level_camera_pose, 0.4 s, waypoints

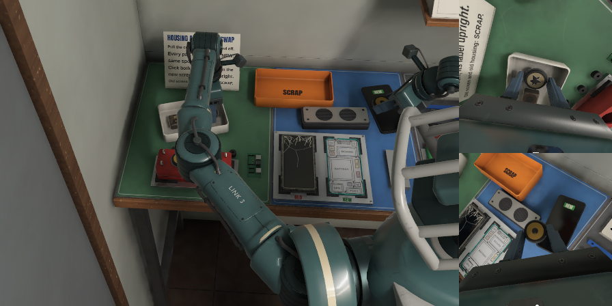R 376 924 910, -42 81 40, 69 1 72, 45. L -53 977 937, 0 100 1, 22 0 -98, 48. Base. Camera 1010, 0 77 63, 100 0 0
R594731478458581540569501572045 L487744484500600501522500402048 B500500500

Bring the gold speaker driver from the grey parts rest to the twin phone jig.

R558731474451581532554501584035
